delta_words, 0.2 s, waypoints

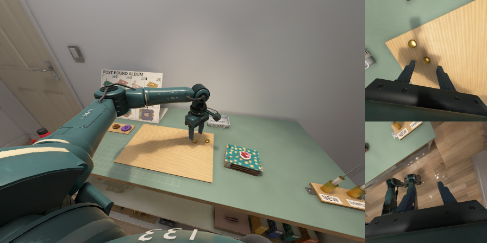R 460 205 -29, -1 100 1, 87 1 -49, 58. L 65 396 440, -1 100 0, -74 -1 -67, 54. Base. Head 29 36. Camera 455, 0 59 81, 100 0 0

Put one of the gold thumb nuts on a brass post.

R right 3 down 8 away 1 tipaway 3 ccw 1 tipleft 2 L right 0 B500500500
